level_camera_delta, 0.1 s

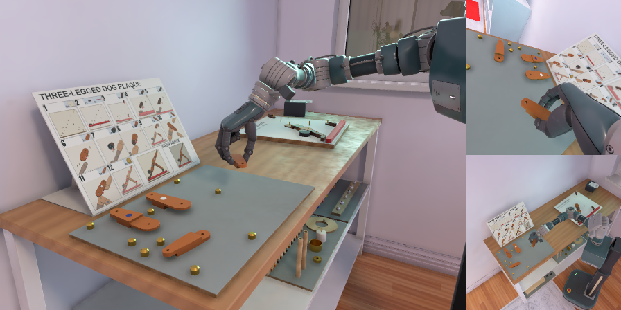R 13 269 817, 0 100 0, -97 0 -26, 22, tips 15 29 124, 24 66 126, 6 67 125, -10 43 56, -22 42 51. Base. Camera 368, 0 31 95, 100 0 0

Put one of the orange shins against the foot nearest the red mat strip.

R499501499500500500485t502522492i498487496m500490496r500499500l500500500 B498496500
